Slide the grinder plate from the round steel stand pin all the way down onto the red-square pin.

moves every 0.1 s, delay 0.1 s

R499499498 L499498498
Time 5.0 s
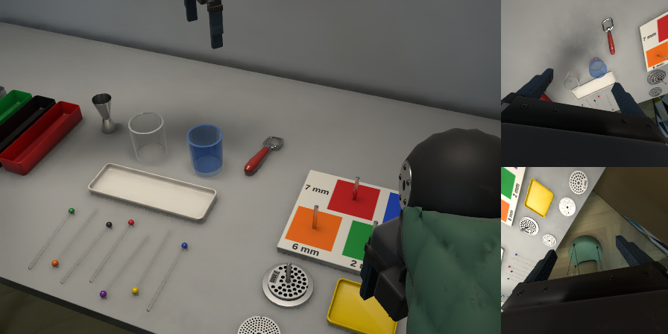C543 R535625316500600500545500411110e518613199 L474623475500600500545500411110e347566460

L501500494
L504502488
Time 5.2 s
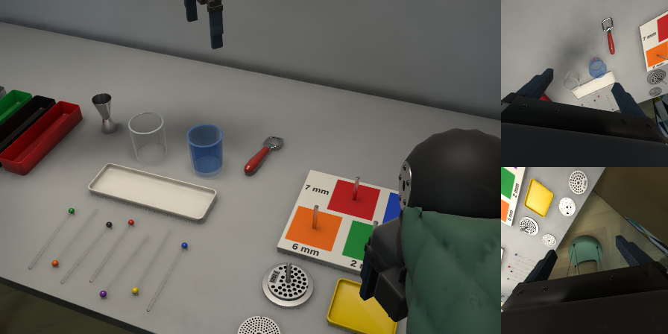C543 R535625316500600500545500411110e517613199 L474624474500600500546500411110e348566460

L508507477
L511511467
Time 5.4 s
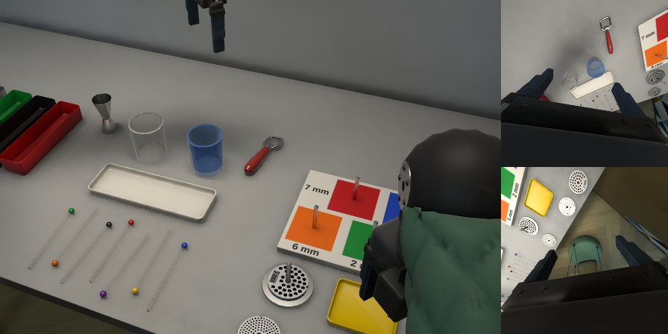C543 R535625316500600500545500411110e517613199 L475624472500600500545500411110e348567460

L514515457
L517517452
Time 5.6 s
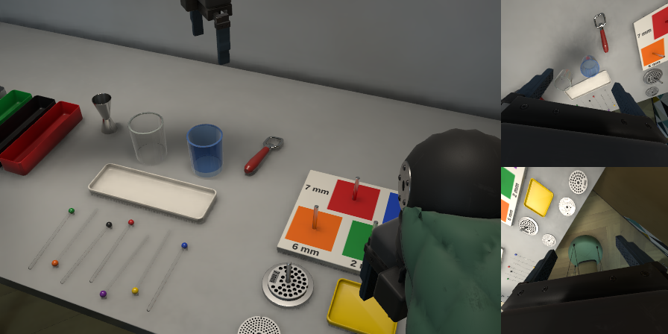C543 R535625316500600500545500411110e517613199 L478628464500600500545500411110e350570459

L518518449
L519520447
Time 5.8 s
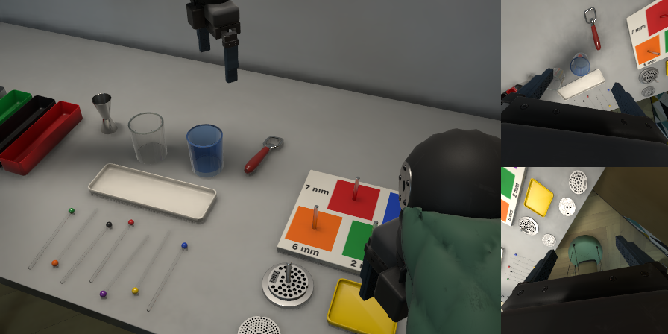C543 R535625316500600500545500411110e517613199 L482632454500600500546500411110e354574458

L518519449
L518520447
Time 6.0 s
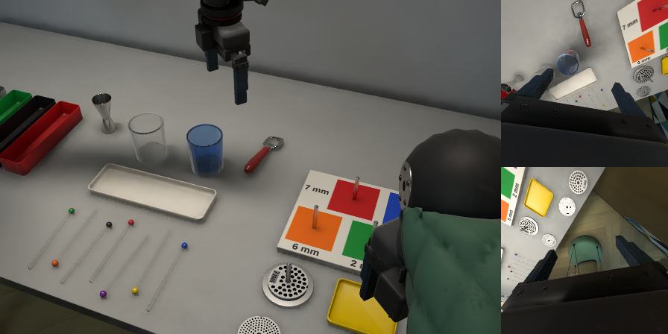C543 R535625316500600500545500411110e518613199 L486636444500600500546500411110e358580456

L517518449
L518519447
